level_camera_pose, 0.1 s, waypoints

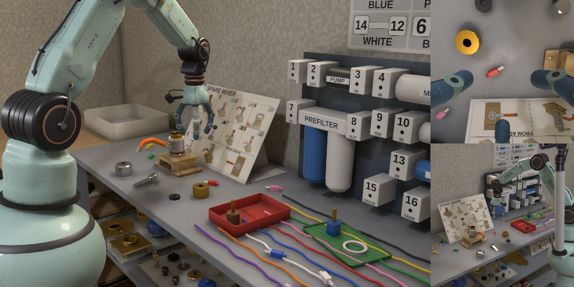R -67 361 1332, -1 100 0, -9 0 100, 67, tips 0 -42 147, 36 20 147, -36 21 147. Base. Camera 547, 0 29 96, 100 1 0
R483590583499600500491500600067t500500500i500500500m500500500 B500500500

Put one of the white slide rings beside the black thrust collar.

R476590603496600502492498600069
